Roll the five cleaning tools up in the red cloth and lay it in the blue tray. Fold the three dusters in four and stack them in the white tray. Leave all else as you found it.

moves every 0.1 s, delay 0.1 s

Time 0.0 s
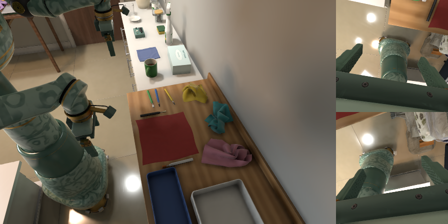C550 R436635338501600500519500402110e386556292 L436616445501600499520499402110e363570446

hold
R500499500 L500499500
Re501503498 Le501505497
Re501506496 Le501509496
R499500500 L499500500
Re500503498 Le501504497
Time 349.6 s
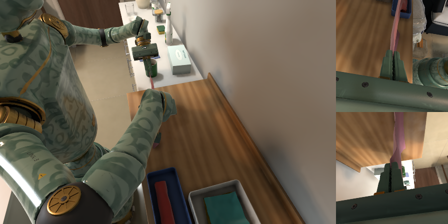C550 R489634365500582557402511484002e465572267 L478634419521562425403508479002e409631494

R518506503498499495500 L518506503504503495500e513505490
R518507503498499495500 L518506504504503495500
R518507504498499496500 L518507504505503496500
R518507504498499496500 L518507504505503496500
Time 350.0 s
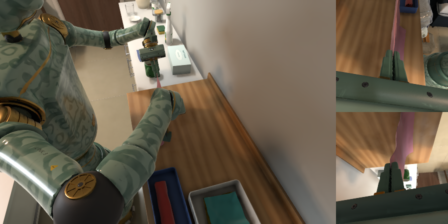C550 R497637367504584555403517482002e469573272 L486637421521565427402515485002e414632490

R518508504498499495500 L518509504505503495500
R518509504498498495500 L518509504505504495500
R518510503498498495500 L517510504505504495500
R518511503498499495500 L518511504505503494500
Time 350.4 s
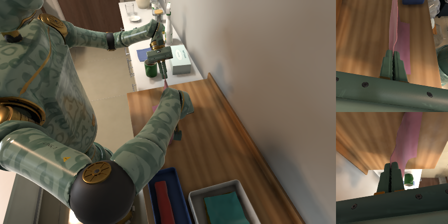C550 R505641369508585552405522478002e472574276 L494641423522569431403522492002e420632486

R517511504497499494500 L518511503506503494500
R517511504497498494500 L517512504506504495500
R518512504498498495500e506503512 L517512504506504495500
R518513503498499494500 L518512504506504494500
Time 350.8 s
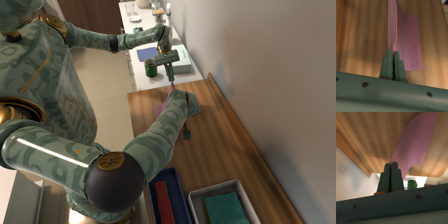C550 R514648371514586549408529475002e476577283 L503647424524573436405531501002e426633481

R518513503497499494500 L518513504506504494500
R517513504497498494500 L517513503506504494500
R515513503497498494500 L515513503506504494500
R513512502497498494500 L513512503506504494500
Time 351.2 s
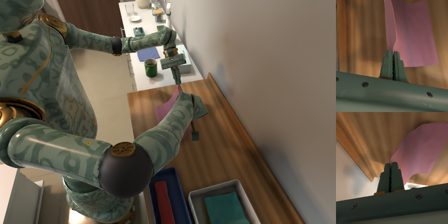C550 R521653372519587546411535471002e478579287 L510653426526576441408538509002e429634477

R510511502498498495500 L510511502506504494500
R508510502498499495500 L508510502505504494500
R507509501498499495500 L507510501505503495500
R505508501498498495500 L505508501505503495500
